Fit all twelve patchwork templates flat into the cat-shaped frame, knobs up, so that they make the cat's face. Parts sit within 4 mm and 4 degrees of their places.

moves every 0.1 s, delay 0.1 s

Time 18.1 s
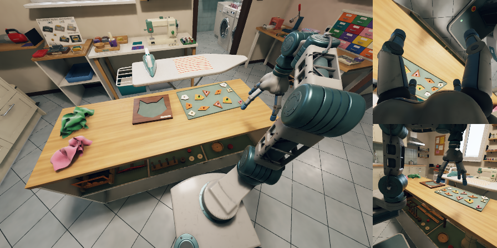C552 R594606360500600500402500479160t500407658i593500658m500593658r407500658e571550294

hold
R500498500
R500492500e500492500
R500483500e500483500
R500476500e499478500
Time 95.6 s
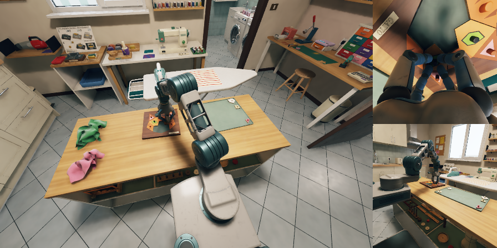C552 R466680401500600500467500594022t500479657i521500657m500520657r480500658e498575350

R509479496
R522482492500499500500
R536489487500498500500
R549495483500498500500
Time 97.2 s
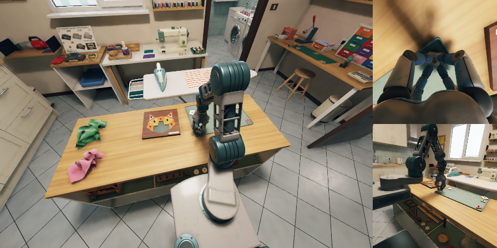C552 R525679379500600501458500591022t500479657i521500657m500520657r480500658e535557336

R499504500500500500500
hold
hold
R500500501
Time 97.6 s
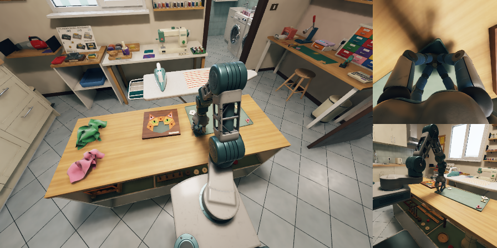C552 R525682379500600500458500591022t500479657i521500657m500520657r480500658e534558338

hold
hold
Rt500505500i495500500m500495500r505500500
hold
Rt500505500m500495500r506500500
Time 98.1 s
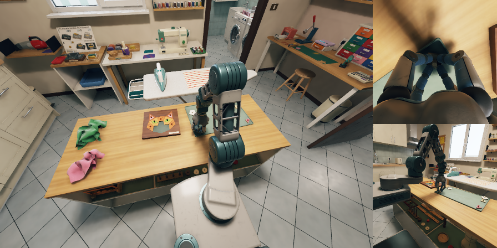C552 R525682379500600500458500591018t500481657i519500657m500519657r482500658e534558338

Rt500505500i495500500m500495500r506500500
Rt500505500i495500500m500495500r506500500
Rt500505500i495500500m500495500r506500500
Rt500502499i497500498m500497498r504500498
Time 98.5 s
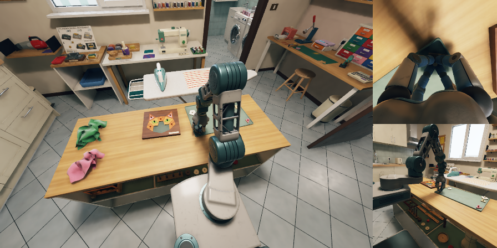C552 R525682379500600500458500591009t500486658i515500658m500514658r487500658e534558338

Rt500505497i491500495m500491495r510500494
Rt500509494i486500491m500485491r515500490
Rt500510494i485500491m500485491r516500490
Rt500509495
Ri486500492
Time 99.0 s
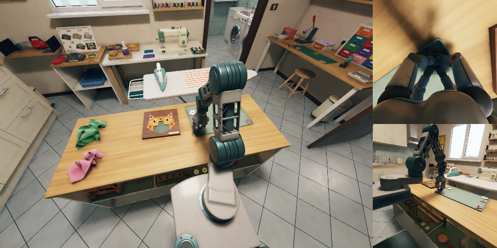C552 R525682379500600500458500591006t500487657i514500657m500513657r488500657e534558338

Rm500486492
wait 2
R500496500
R500491500
R498481500500498500500
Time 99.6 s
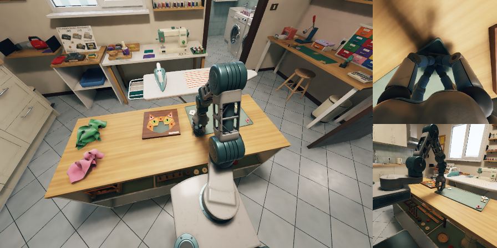C552 R525682379500600500458500591006t500487657i514500657m500513657r488500657e534558337

R494475501500494500500
R484478503500485500500
R475486504499476500500
R466494507499468500500
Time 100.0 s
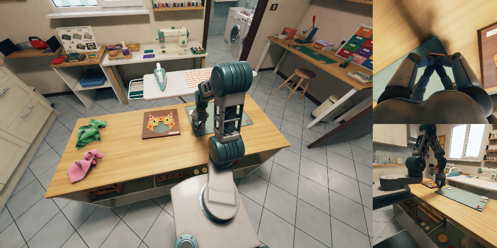C552 R522673380500600501449499586006t500487657i514500657m500513657r488500657e534555332

R461498508500463500500
R459500508500462500500
R459500507500461500500
R459500508500461500500
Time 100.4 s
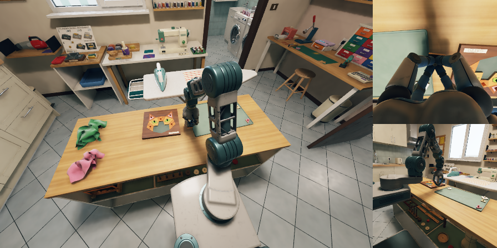C552 R507671383500600500413500550006t500487657i514500657m500513657r488500657e527557334

R459500508501461500500
R459500508501461500500
R459500508500461500500
R459500508500461501500
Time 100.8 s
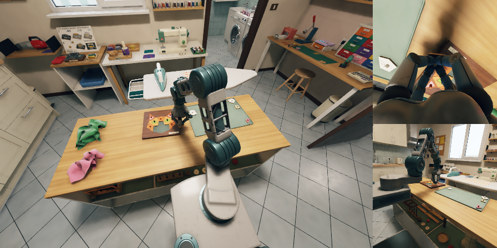C552 R490671386501600500400501494006t500487657i514500657m500513657r488500657e518560338

R459500508500461501500
R459500508500461500500
R459500508501461500500
R460501508501462501500
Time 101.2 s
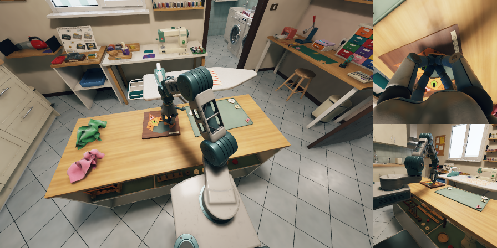C552 R472671390500600499420500441006t500487657i514500657m500513657r488500657e508566342

R464501507501465501500
R472505505500473500500
R481508503500482500500
R490511502501491500500
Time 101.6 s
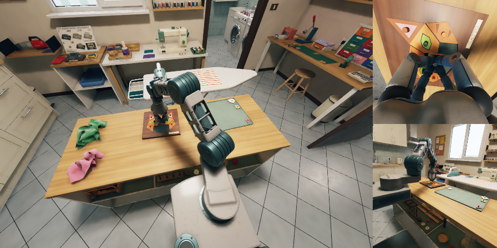C552 R458672392500600500454500411006t500487657i514500657m500513657r488500657e498572345

R497511501501497501500
R499508500
R501505500500500500500
hold
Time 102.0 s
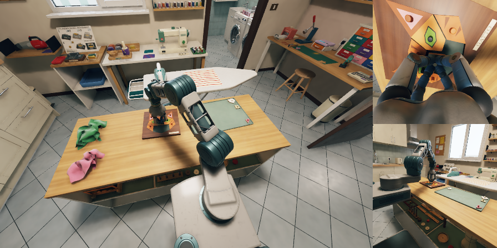C552 R454676393500600500466500406006t500487657i514500657m500513657r488500657e496575346

hold
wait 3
R500500500
R500501500500499500500
R499503500500498500500
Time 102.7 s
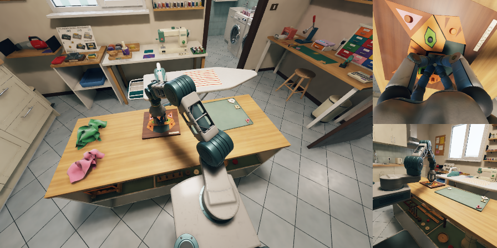C552 R454677393500600500466500406006t500487657i514500657m500513657r488500657e496575346

R499504500
R500505500
R500505500
R500504501
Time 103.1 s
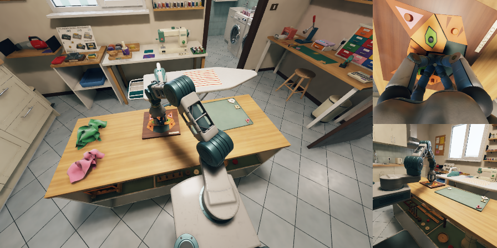C552 R454679393500600500467500405006t500487657i514500657m500513657r488500657e495576347

R499503503
R499502505
R499501505
R499501502
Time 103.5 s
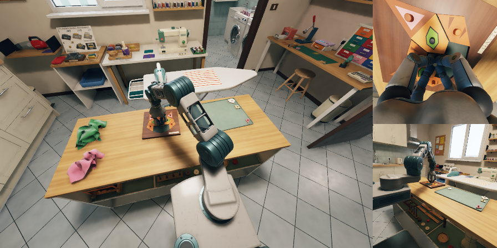C552 R454680394500600500467500406006t500487657i514500657m500513657r488500657e495578347

R499501500
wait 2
Rt500507496i489500494m500489494r512500493
Rt500503499i496500498m500496498r505500498
Rt500499500i501500500m500501500r499500500
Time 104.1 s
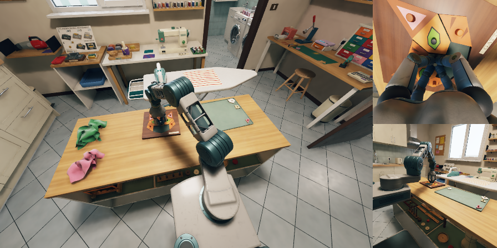C552 R454680395500600500467500406007t500487657i514500657m500513657r488500657e494578348

Rt500497500i503500500m500503500r497500500
Rt500495500i505500500m500505500r495500500
Rt500494500i506500500m500506500r492500500
Rr494500500
Ri502500500
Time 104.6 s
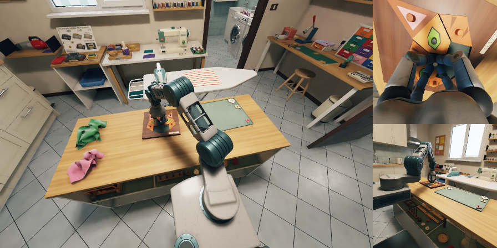C552 R454680395500600500467500406016t500482657i519500657m500518657r483500658e494578348

hold
R500497500
R501493500
R504485502500501500500
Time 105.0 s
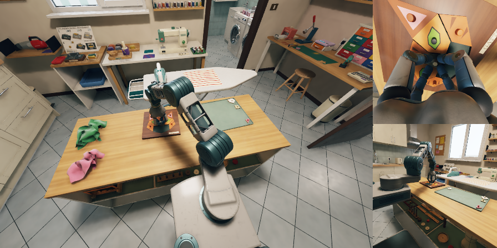C552 R454680395500600500467500406022t500480657i521500657m500520657r480500658e494578348

R509478504500503500500
R522480511500507500500
R536488517500511500500
R549496523500514500500
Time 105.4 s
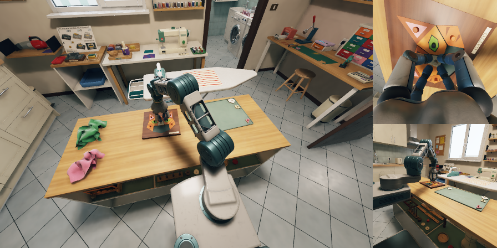C552 R460672398500600501461501408022t500480657i521500657m500521657r479500658e499574347

R556499527500516500500e534500512
R560500528499518500500
R561500528499518500500
R559500528500518500500
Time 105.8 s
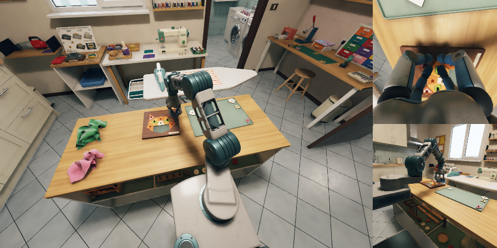C552 R484671409500600500440500420022t500480657i521500657m500521657r479500658e512573351

R558501528500517500500
R554504526500516500500
R547509522500514500500
R532514515501510499500
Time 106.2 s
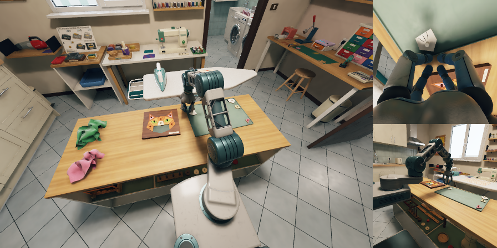C552 R507673420499600499422499437022t500480657i521500657m500521657r479500658e524576357

R518518508501505499500
R507518503
R502515502
R500510500
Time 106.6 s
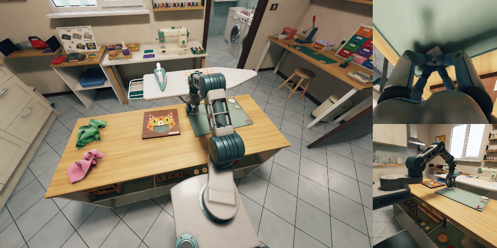C552 R515680423500600500418500443022t500479657i521500657m500521657r479500658e529580361

R499505500
hold
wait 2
Rt500504500i496500500m500495500r505500500
hold
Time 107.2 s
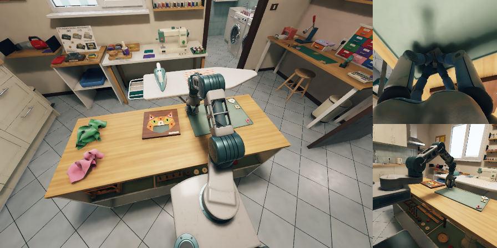C552 R514682423500600500418500443022t500479657i521500657m500521657r479500658e528581362

Rt500504500i496500500m500495500r505500500
Rt500505500i496500500m500495500r505500500
Ri496500500m500495500r505500500
Rt500505500i496500500m500495500r505500500
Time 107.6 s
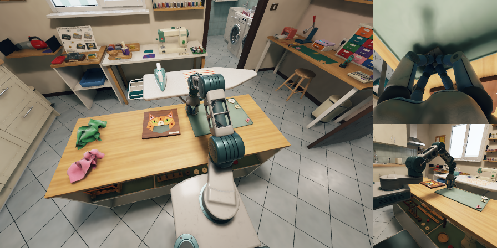C552 R514682423500600500418500443012t500484657i517500657m500515657r485500658e528581362

Rt500499500i495500500m500500499r501500500
Rt500503498i497500498m500495497r505500497
Rt500506496i491500495m500489494r511500494
R500501500t500508496i490500494m500488494r513500493
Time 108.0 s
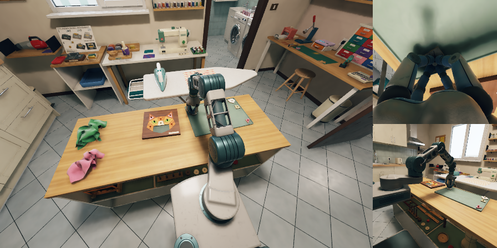C552 R514682423500600500418500443009t500486657i514500658m500514657r487500658e528581362

R500500500500501500500r511500494
Rr511500494
R500500500
hold
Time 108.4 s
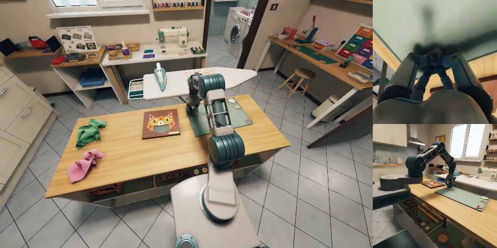C552 R514682423500600500418500443007t500487657i514500657m500513657r488500658e528581362

hold
R500496500
R500491500
R499481499500502500500
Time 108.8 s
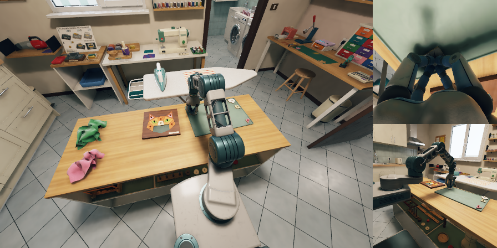C552 R514681423500600500418500443007t500487657i514500657m500513657r488500657e528581361

R496475497500506500500
R490478493500514500500
R485486490500523500500
R479493487500531500500t500507497i489500494m500488494r513500493
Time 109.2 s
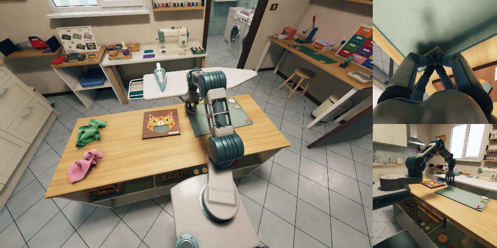C552 R512672421500600501410500456007t500487657i514500657m500513657r488500657e528576358

R477497485500537500500t500508496i487500493m500486493r514500492
R475499484499539501500t500509495i486500492m500485492r516500491
R475500484499539501500
R475500484500539500500
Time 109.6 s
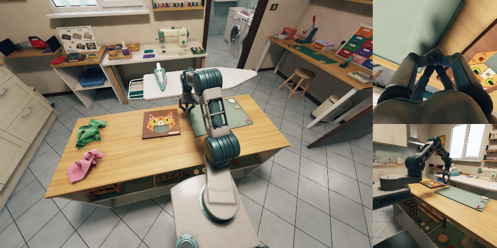C552 R502671415500600500400500508006t500487657i513500657m500513657r488500657e522572355

R475500483500539500500t500509496
R475500483499539500500
R476500484499539500500
R475500484500539500500
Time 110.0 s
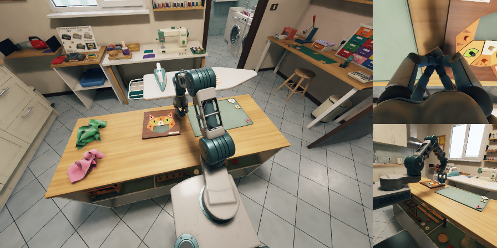C552 R492671409500600500416500555006t500487657i513500657m500513657r488500657e515569351

R475500484500539500500
R476500484500539500500
R475500484500539501500
R475500483500539501500
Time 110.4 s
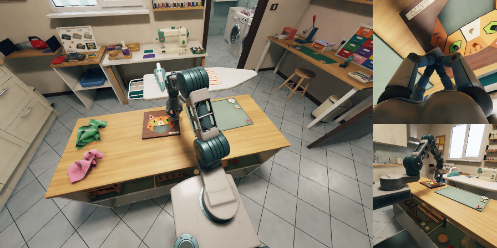C552 R481671401500600500466500594006t500487657i513500657m500513657r488500657e507567347

R475500483500539500500
R475499484500539500500
R475500484500539500500
R476500484500539500500
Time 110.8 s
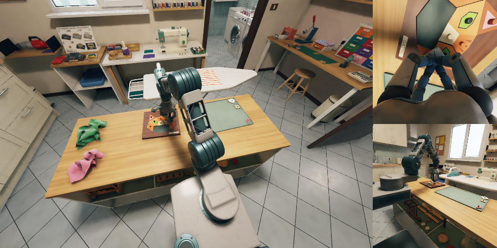C552 R470671394500600500522500597006t500487657i513500657m500513657r488500657e500566342

R475500484500539501500
R475500483500539501500
R476500484500539500500
R476500484500538500500
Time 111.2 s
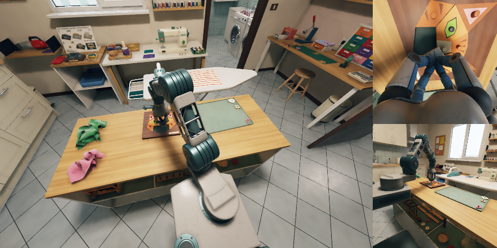C552 R459671387500600500572500570006t500487657i513500657m500513657r488500657e493565338

R478501485500535500500
R483504489500528500500
R488508493500519500500
R494511496500510501500
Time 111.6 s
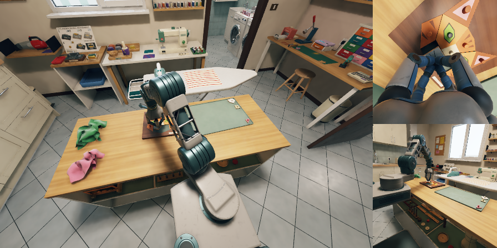C552 R452672383500600500594500534006t500487657i513500657m500513657r488500657e486565334

R498511498
R500508500t500507497i488500494m499488494r513500493
R500504501500500500500t500506497i491500495m499490495r511500494
Rm499490495
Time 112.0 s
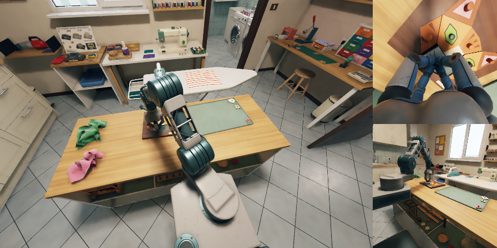C552 R450677381499600500597500525007t500487657i513500657m500513657r488500657e484567335

Rm499490495
Ri490500495m499490495
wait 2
R501501499
R501502499500498500500
R501503499
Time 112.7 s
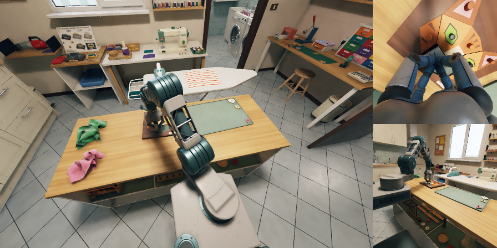C552 R450677381500600500597500525007t500487657i514500657m500513657r488500657e484567335

R500504499
R500505500
R500505500
R499504501
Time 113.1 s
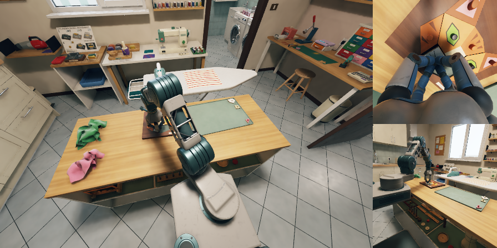C552 R450679381500600500596500527007t500487657i514500657m500513657r488500657e484568336

R497502501
R495501501
R495502500
hold
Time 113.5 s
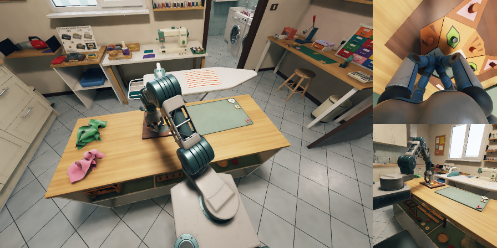C552 R449680382500600500596500527007t500487657i514500657m500513657r488500657e483569336

R499501500
Rm499489495r512500494
Rt500507497i488500494m499488494r513500493
Rt500508496i487500493m499487493r514500492
Rt500509495i486500492m499485492r516500491
Rt500508496i488500493m499487493r513500493
Rt500503498i495500497m500495497r506500497
Rt500499500i501500500m500501500r499500500
Rt500497500i503500500m500503500r497500500
Rt500495500i505500500m500505500r495500500
Rt500493500i507500500m500507500r492500500
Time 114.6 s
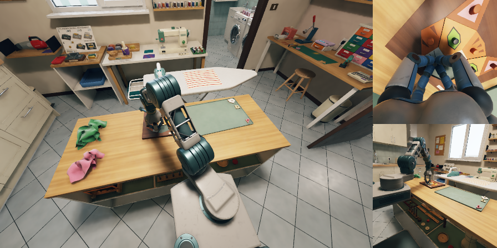C552 R448680382500600500596500527009t500486657i515500657m500514658r487500658e482569337

Rt500495501i504500501r494500500
Rm500503500
Rr499500500
R500498500
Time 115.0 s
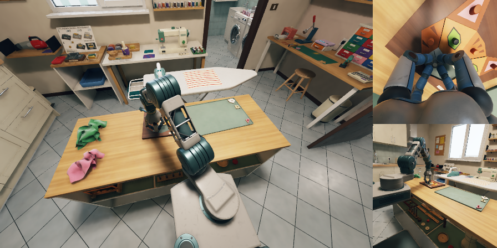C552 R448680381500600500596500527022t500479658i520500657m500521658r479500658e482569337

R500494500
R502484498
R505472494
R512462483
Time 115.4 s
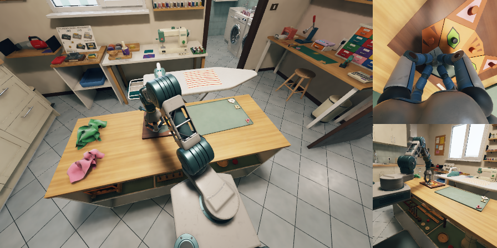C552 R448677381499600500596500527022t500479658i520500658m500521657r479500658e483568335

R520457471
R525463464e531472464
R526472463
R520484472
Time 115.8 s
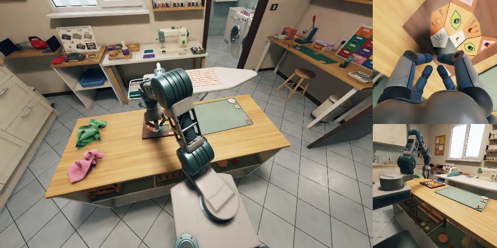C552 R455661371499600501596501527022t500479658i520500658m500521657r479500658e493556322

R511494483
R505499493
R502500498
hold
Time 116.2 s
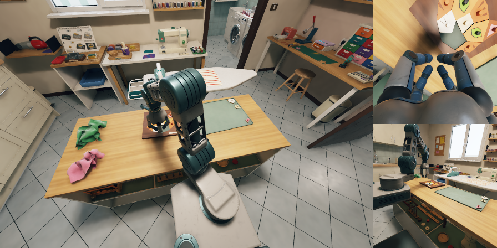C552 R461657362499600501596501527022t500479658i520500658m500521657r479500658e499553314

hold
hold
B500500499
B498500494
B495500486
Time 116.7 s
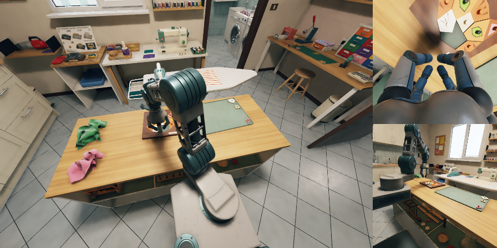C552 R461657362500600500596500527022t500479658i520500658m500521657r479500658e499553314

B492500477
R501500500 B489500468
R501500501 B486501460
B484501453
